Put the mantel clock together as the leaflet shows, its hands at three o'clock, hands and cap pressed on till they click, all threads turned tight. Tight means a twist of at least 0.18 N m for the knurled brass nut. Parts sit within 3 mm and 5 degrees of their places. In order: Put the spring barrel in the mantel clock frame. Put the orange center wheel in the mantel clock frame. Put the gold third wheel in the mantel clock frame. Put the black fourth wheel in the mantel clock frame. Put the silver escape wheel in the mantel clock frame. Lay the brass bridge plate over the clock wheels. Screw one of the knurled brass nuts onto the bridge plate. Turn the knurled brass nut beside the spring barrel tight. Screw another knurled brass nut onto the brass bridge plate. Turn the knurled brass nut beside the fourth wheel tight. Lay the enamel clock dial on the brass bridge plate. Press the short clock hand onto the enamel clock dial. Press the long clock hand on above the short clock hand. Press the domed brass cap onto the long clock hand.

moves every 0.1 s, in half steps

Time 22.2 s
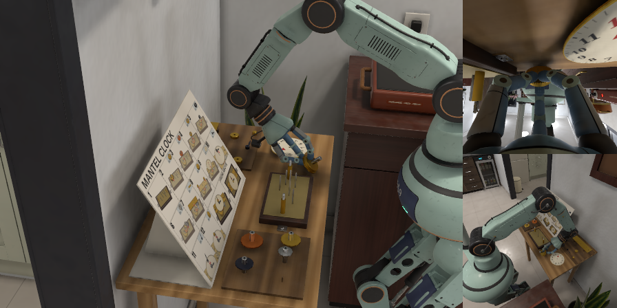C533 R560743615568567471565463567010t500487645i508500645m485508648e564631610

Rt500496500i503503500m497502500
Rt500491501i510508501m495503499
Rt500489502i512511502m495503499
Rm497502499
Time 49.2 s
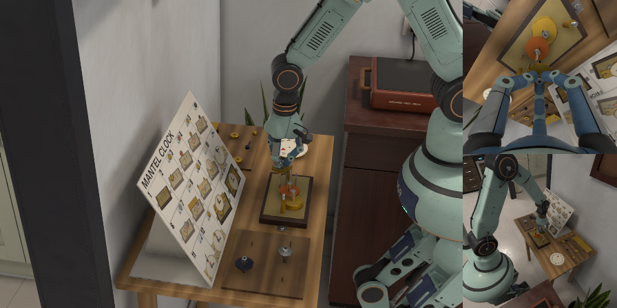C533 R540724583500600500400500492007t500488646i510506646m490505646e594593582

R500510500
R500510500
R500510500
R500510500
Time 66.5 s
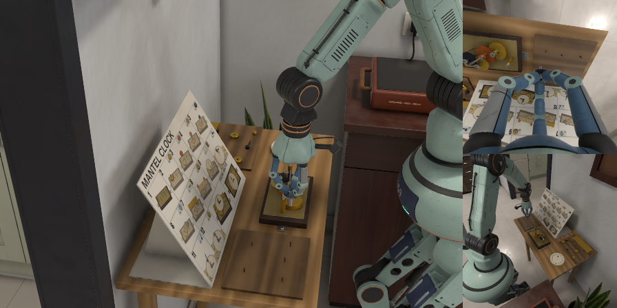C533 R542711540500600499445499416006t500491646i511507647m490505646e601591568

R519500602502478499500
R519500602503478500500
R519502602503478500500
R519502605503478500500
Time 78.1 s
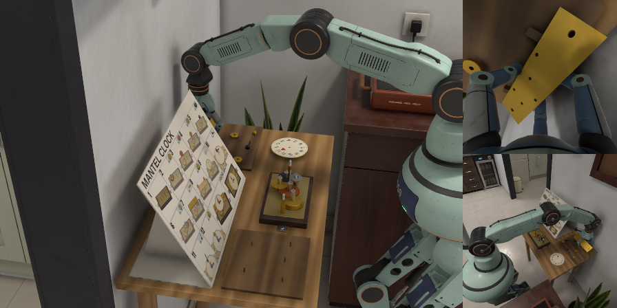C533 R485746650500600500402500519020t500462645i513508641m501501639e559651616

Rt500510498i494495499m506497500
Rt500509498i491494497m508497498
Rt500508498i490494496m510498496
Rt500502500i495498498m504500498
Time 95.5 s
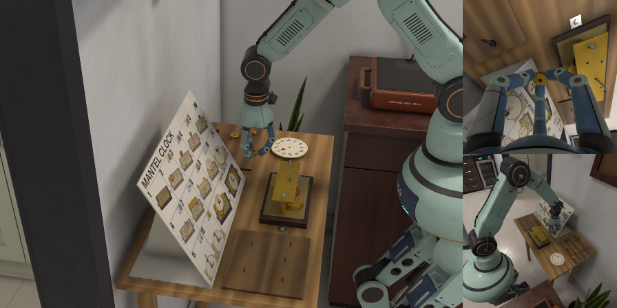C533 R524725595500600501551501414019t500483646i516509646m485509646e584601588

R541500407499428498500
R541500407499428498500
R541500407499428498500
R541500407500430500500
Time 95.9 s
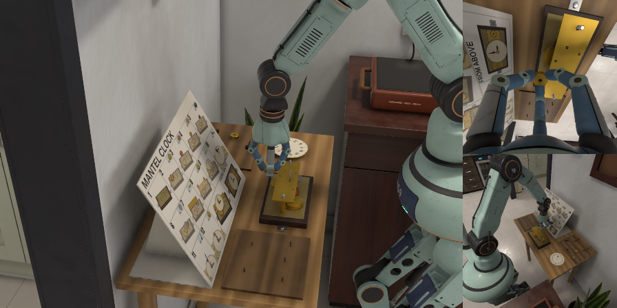C533 R533725575500600501589500454019t500483646i516510646m485508646e589597579

R538500409500432500500
R534502420499440498500
R524506445497456500500
R515508468497472500500t500510495i487492493m513493493
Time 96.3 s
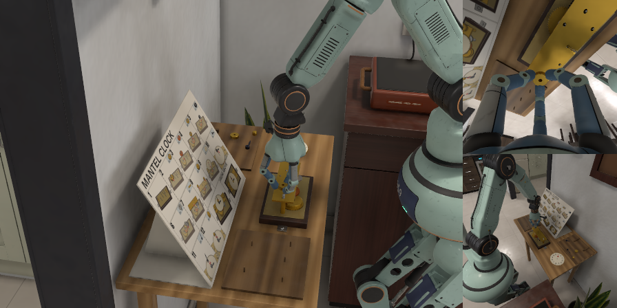C533 R540726560500600500600500492019t500483646i516510646m485508646e592595573

R507504486499488498500t500509496i488493494m511494494
Rt500508497i489493495m511494495
hold
hold
R500502500
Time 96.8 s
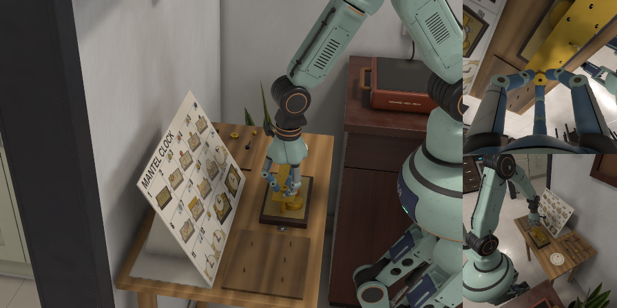C533 R541726559500600500600500495020t500482646i516509646m485509646e592595572

R497508500
R497510500
R499510498
R500510500
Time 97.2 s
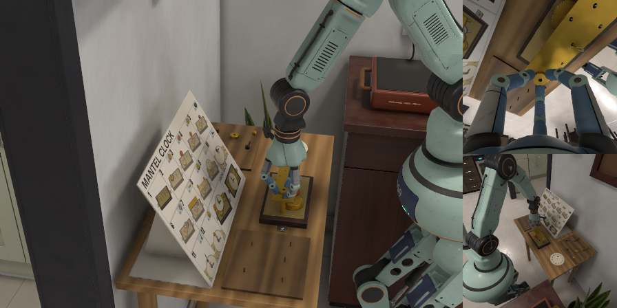C533 R540728559500600500600500495020t500482646i516509646m485508646e591596572

R500510500
R500510500
R500510500
R500508500
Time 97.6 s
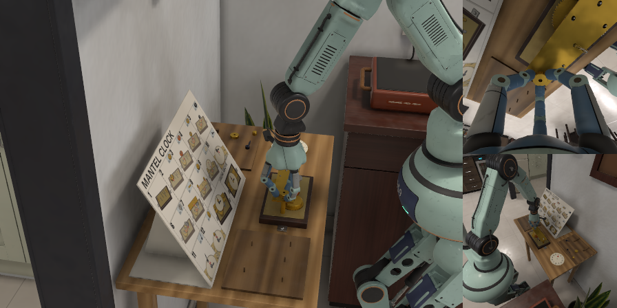C533 R540730559500600500600500495019t500483646i516509646m485509646e589597572

R500500500t500509495i487493493m512493493
Rt500510495
hold
hold
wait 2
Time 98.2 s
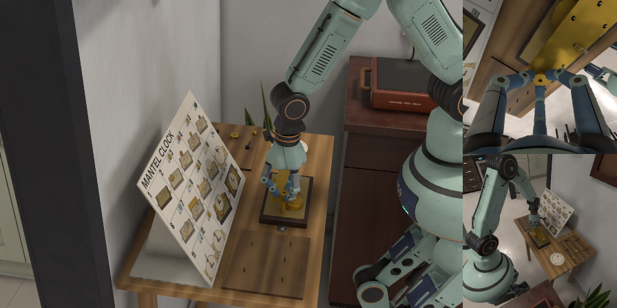C533 R540730559500600500600500495019t500483646i516509646m485509646e589597572

R500500500500548500500t500508497i489494495m510494495
R500500500500596500500
R500500500500614500500t500509496i488493494m511493494
R500500500498618501500t500511495i486493493m513492493
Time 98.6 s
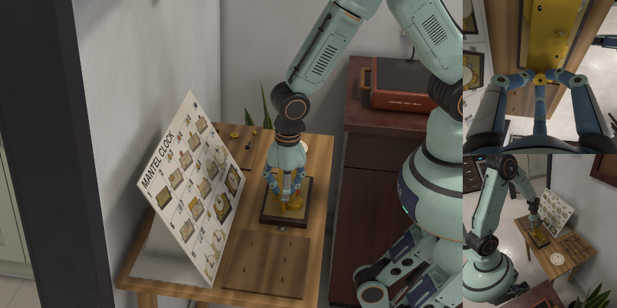C533 R540730559500600500581500441019t500482646i516509646m485509646e590597572

R500500500497616500500t500512494i485492492m514491492
R500500500499618498500t500513494i484492491m515491492
R500500500499618498500
R499500498500616500500
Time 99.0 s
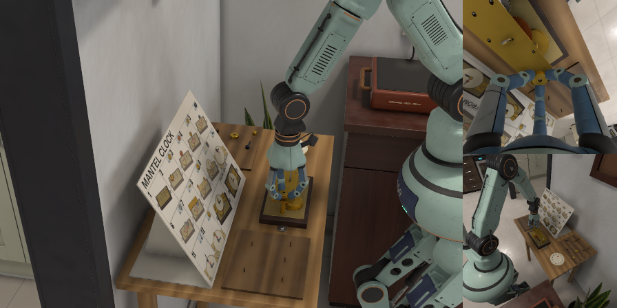C533 R540730559500600500506500400019t500483646i516509646m486508646e590597572

R499500498500616500500
R499500498499616498500
R500500497497616500500
R500500497498616501500
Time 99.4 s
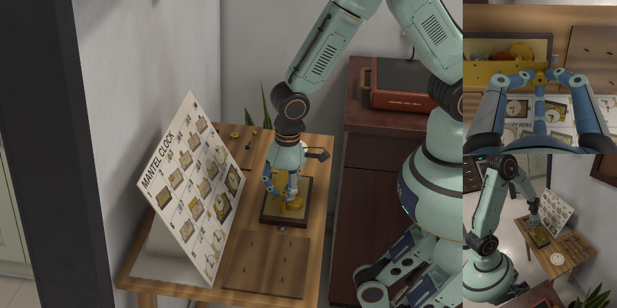C533 R540730559500600500427500432019t500482646i515509646m485508646e590597572

R499500498500616500500
R499500498499618498500
R499500498497618500500
R499500498498618501500
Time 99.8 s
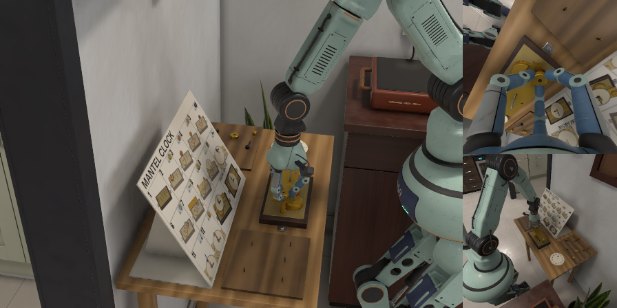C533 R540730559500600500401500513019t500483646i515509646m485508646e590597572

R499500498500616500500
R497500497499616498500
R497500497497618500500
R499500498498618501500
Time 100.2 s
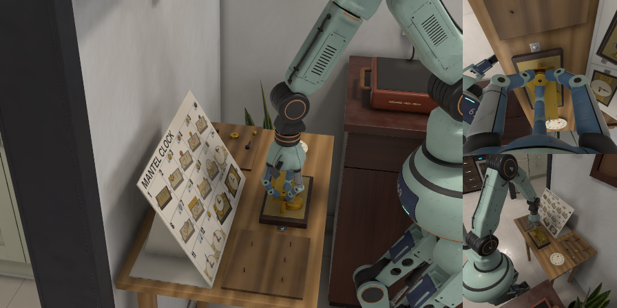C533 R540730559501600500446500584019t500483646i515510646m485508647e589597572

R499500498500616500500
R499500498500616500500
R497500500500616500500
R497502500498616501500t500509496i489493495m512493494
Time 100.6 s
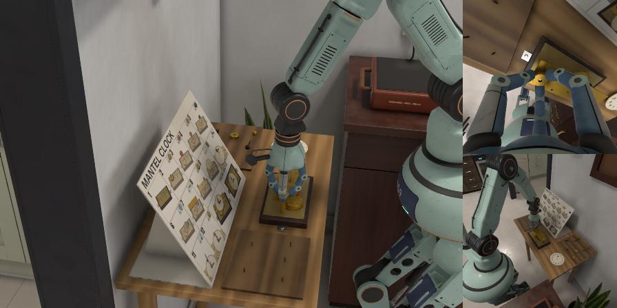C533 R540730559500600500530500595019t500483646i515510646m485509647e589597572

R499502498498618501500t500503498i496498498m504497498
R499500498500610500500t500499500i501500500m499500500
R498500501500570500500t500497500i502501500m497501500
Rt500495500i503502500m496502500
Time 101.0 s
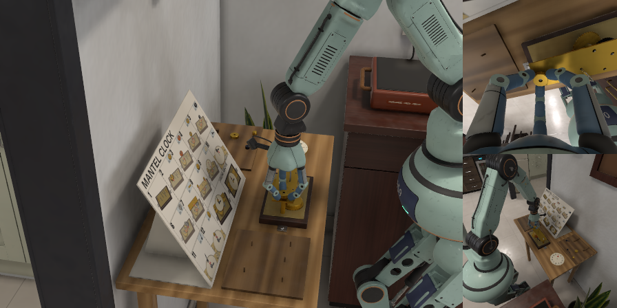C533 R540730559500600500586500550023t500481646i517510646m483510647e590597572

R500502500
Ri501501500
Ri501500500m498501500
Rt500499500i501500500
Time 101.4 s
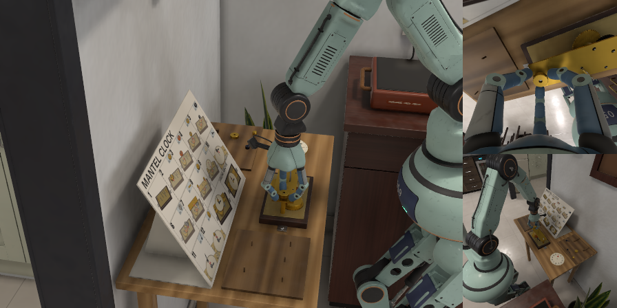C533 R540731559500600500587500549030t500477646i519512646m480512647e589597572

R500500500500474500500
R500500500500426500500
R500500500502394499500
R500500500502384499500
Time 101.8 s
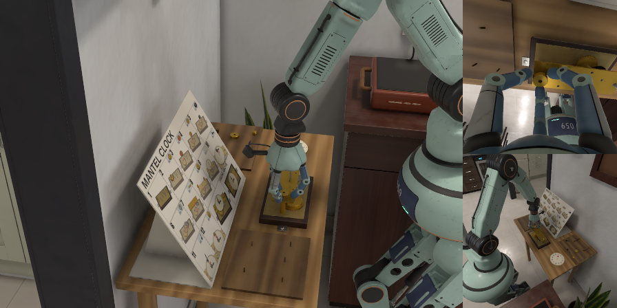C533 R540731559500600500546500589031t500477646i520512646m479512647e589597571

R500500500500384500500
R500500500500380503500
R500500500501382502500
R500500500500382500500
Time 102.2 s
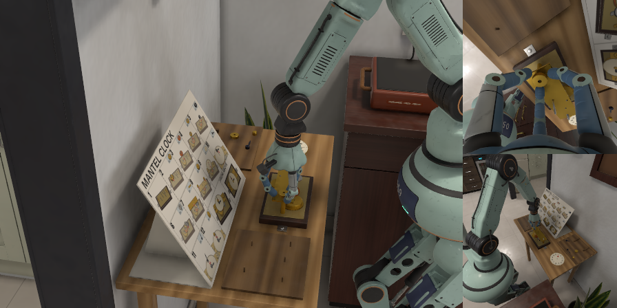C533 R540731559500600500459500591031t500477646i520512646m479512647e589597571

R500500500500384500500
R500500500501384502500
R500500500501380502500
R500500500502382499500
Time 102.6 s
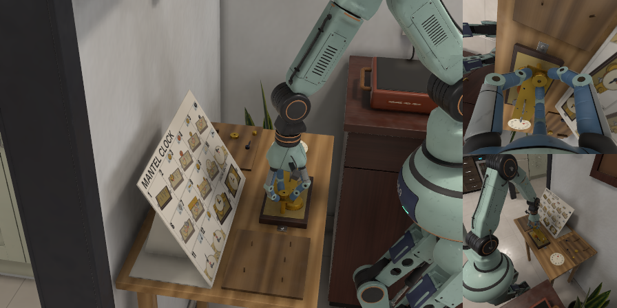C533 R540731559500600500403500526031t500477646i520512646m479512647e589597572

R501500502502382499500
R500500500500382500500
R500500500501384502500
R500500500501384502500
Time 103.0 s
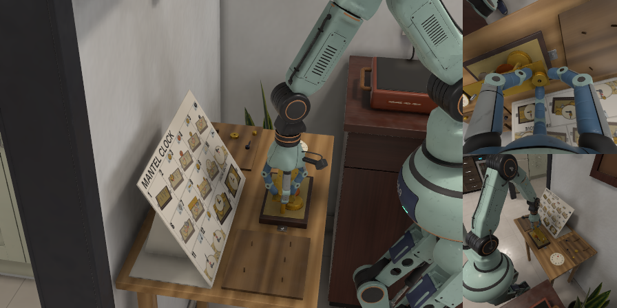C533 R540731559500600500419500441031t500477646i520512646m479512647e589597572

R502500499500380500500
R500500500500382500500
R500500500501384502500
R500500500501384502500
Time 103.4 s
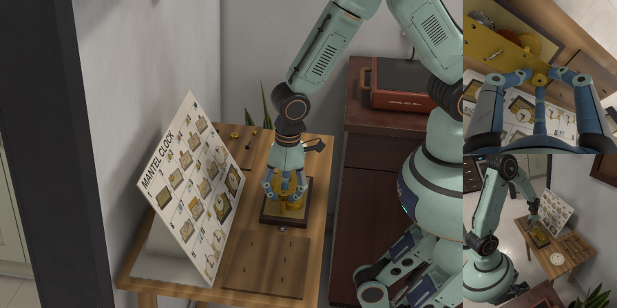C533 R540731559500600500495500400031t500477646i520512646m479512647e589597572

R500500500503382500500
R500500500503380500500
R500500500500380500500
R500500500500384500500
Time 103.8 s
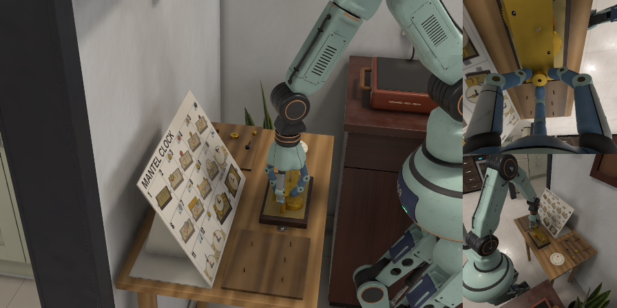C533 R540731559500600500575500434031t500477646i520512646m479512647e589597572

R500500500501380502500t500504501i496498501m505497500
R500500500501384502500
R500500500500410500500t500505500i496497500m505497500
R500500500500456500500t500506500i495496500m505497500
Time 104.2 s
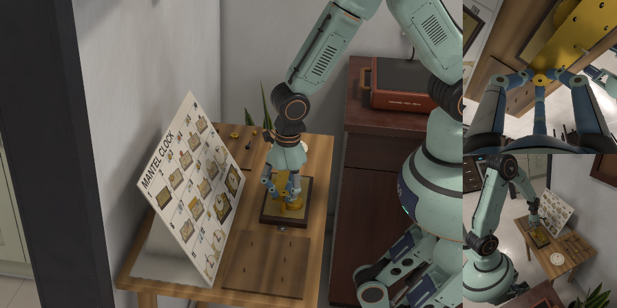C533 R540731559500600500600500501023t500481647i517510647m484509647e589597572

R500500500500514500500t500501499i499499499m505497499
R500500500500572500500t500503499i495497498m505498498
R500500500500606500500t500508496i489494494m510494494
R500500500500618500500t500513494i483491491m515490491
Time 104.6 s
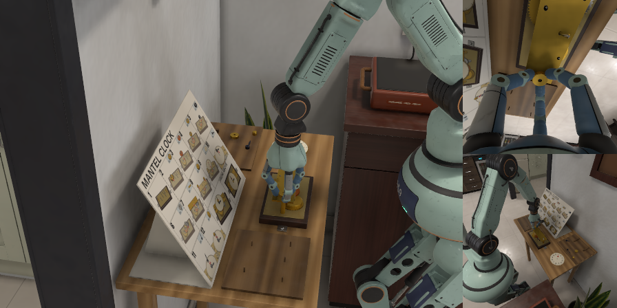C533 R540731559500600500585500447020t500482647i516509647m485509647e589597571

R500500500499620498500t500514493i482491490m516490490
R500498500497618500500
R500498500500620500500
R502498499500620500500
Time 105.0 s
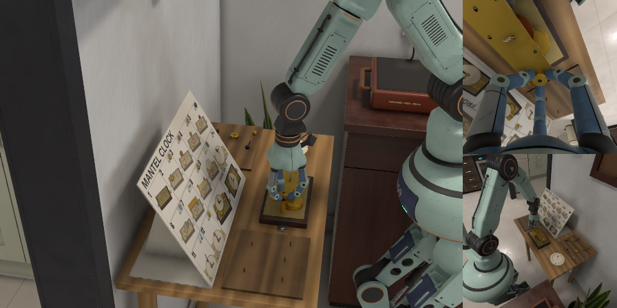C533 R540731559500600500512500401019t500482646i515509647m486508646e589597572

R502498499499618498500
R502498499499618498500
R502498499499616498500
R502498499500620500500
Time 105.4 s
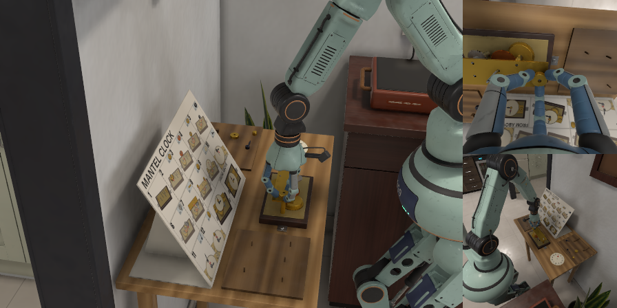C533 R540731559500600500430500428019t500482646i515509646m485508647e589597572

R502498499500618500500
R502498499498618501500
R502498499497618500500
R502498499497618500500
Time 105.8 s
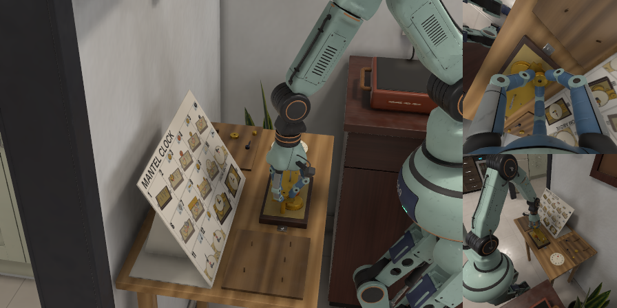C533 R540731559500600500400500509019t500483646i515510646m485508647e589597572

R502498499499616498500
R502498499499618498500
R500498500500618500500
R500498500500618500500i485489491m517490490
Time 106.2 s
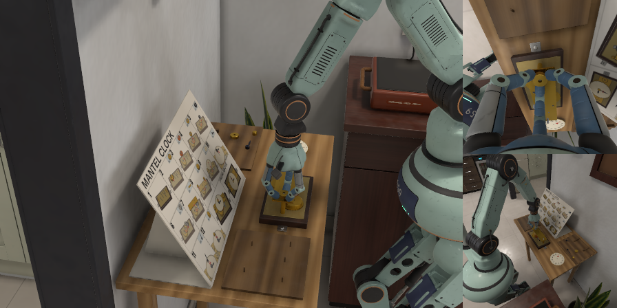C533 R540731559500600500444500583019t500483646i515510646m485509647e589597572

R500498497500618500500
R502498499497618500500
R500498500498620501500
R500498500500618500500
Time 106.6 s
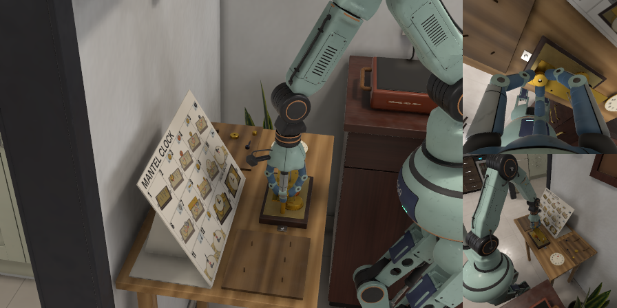C533 R541731559500600500529500596019t500483646i516509647m485509646e589597572

R499498498499620498500t500506498i491495496m508495496
R500498500499620498500t500501500i499500500m500500501
R500498500500590500500t500498500i502501500m498501500
R500498500500544500500t500496500i503502500m497502500
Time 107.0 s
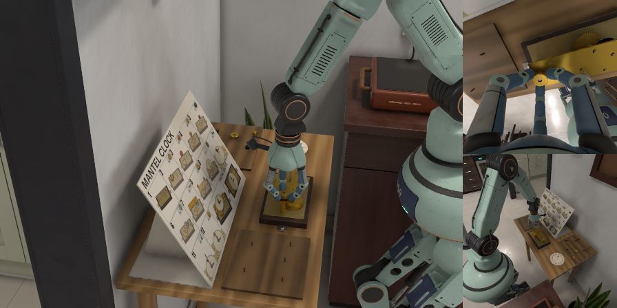C533 R540731559500600500586500551023t500481647i518510647m484510647e589597572

Rt500496499i503502499m496502499
hold
Ri502501500m497501500
R500500500501474502500t500499500
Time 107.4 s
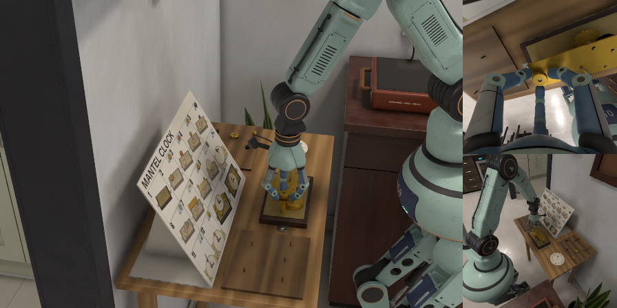C533 R540731559500600500586500552030t500477646i520512647m480512647e589597572

R500500500501426502500
R502500499500394500500
R502500499500384500500
R500500500500384500500
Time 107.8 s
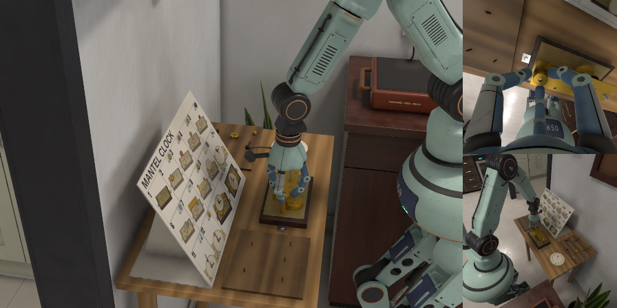C533 R541731559500600500525500597031t500477646i520512647m480512647e590597572

R500500500501380502500
R500500500501382502500
R500500500500382500500
R500500500500382500500
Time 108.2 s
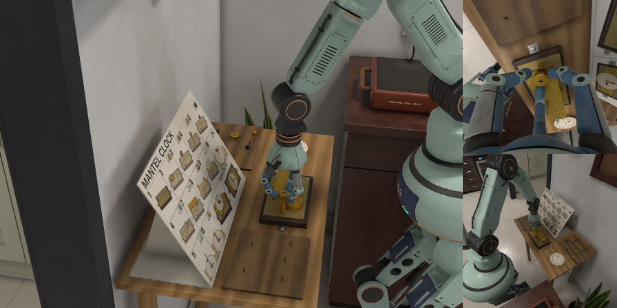C533 R541731559500600500440500580031t500477646i520512647m480512647e590597572

R498500501501384502500
R500500500501382502500
R500500500502382499500
R500500500502382499500
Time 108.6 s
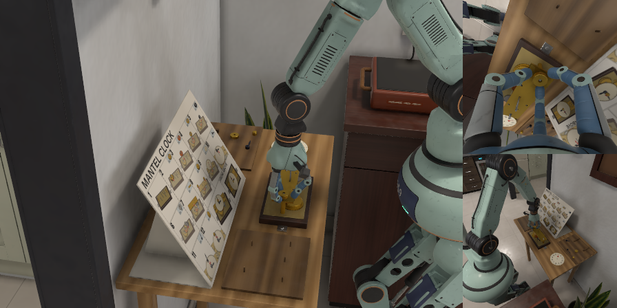C533 R541731559500600500400500504031t500477646i520512647m480512647e590597572

R500500500501384502500
R500500500501382502500
R500500500500382500500
R500500500500382500500
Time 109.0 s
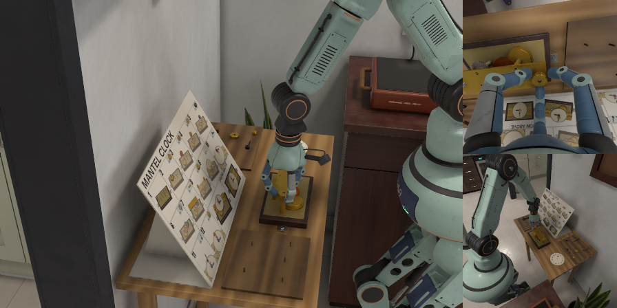C533 R541731559500600500434500425031t500477646i520512647m480512647e590597572

R500500500501382502500
R500500500501380502500
R500500500503380500500
R500500500503384500500
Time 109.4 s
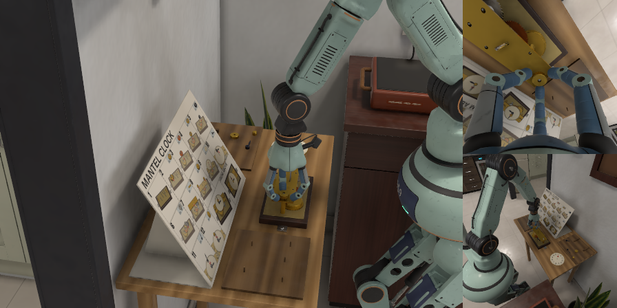C533 R541731559500600500517500402031t500477646i520512647m480512647e590597572

R500500500500382500500
R500500500500382500500
R500500500501382502500
R500500500501384502500t500504501i495497500m504497500
